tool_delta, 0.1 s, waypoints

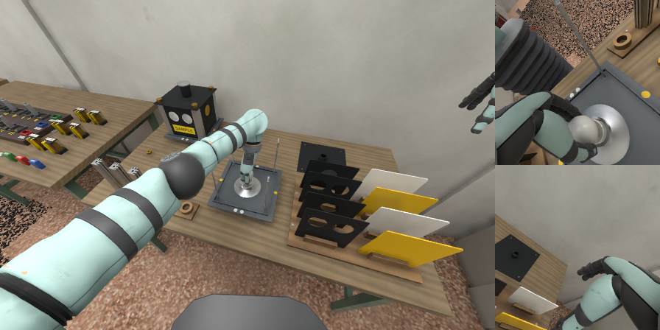R 430 189 300, 0 100 0, 53 0 85, 81, tips 13 -10 103, 18 89 104, 3 90 105. L -4 513 426, 5 95 31, 18 -31 93, 37, tips 12 -14 104, 18 -64 106, 3 -63 105. Base. Head 2 42. Camera 1395, 0 74 68, 100 1 0

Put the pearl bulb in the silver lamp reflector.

R502500500500500500500 L500500501499483552486t500483497i499510498m500506498 B500500500 E501500
